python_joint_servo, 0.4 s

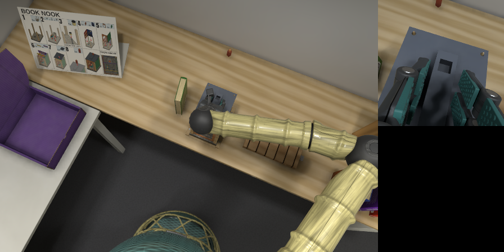R joints 89 30 74 122 44 87 107, 691 -6 225, 61 -9 -79, -15 -99 0, 38. Torso joints 771. Base. Camera 251 -23 1332, 28 8 -96, 27 -96 0
arm.servo_j([1.559, 0.524, 1.298, 2.124, 0.765, 1.512, 1.863])
arm.gripper.move(0.038)
torso.move(0.771)
base.move(0.000, 0.000, 0.000)

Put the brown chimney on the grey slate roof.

arm.servo_j([1.568, 0.528, 1.304, 2.104, 0.778, 1.496, 1.841])
